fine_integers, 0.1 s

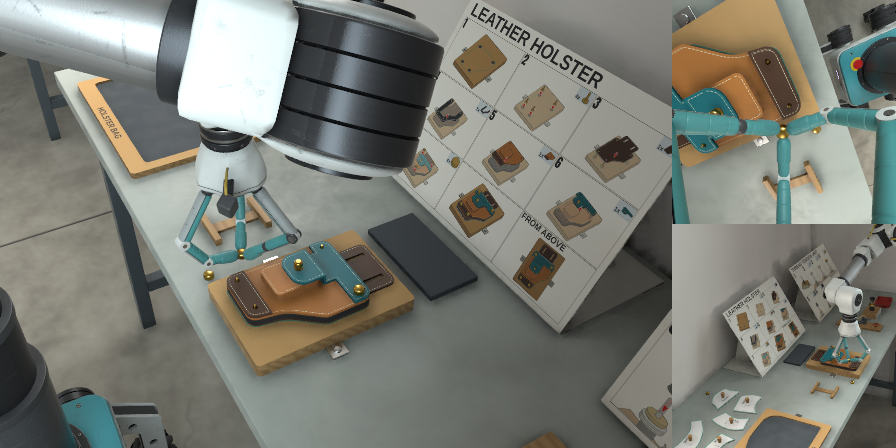R 354 -112 43, 0 0 -100, -59 81 0, 9, tips 0 -11 166, 9 5 167, -10 6 167. Base. Camera 132 -782 704, 36 67 -64, 88 -47 0
35366,-11162,4347,-9750,29819,42,935,0,-1140,16585,867,495,16670,-1039,568,16660,0,0,0

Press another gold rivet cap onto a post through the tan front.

34228,-12544,4588,-8476,30277,-33,0,0,-690,16372,267,195,16370,-393,252,16259,-5,7,-2
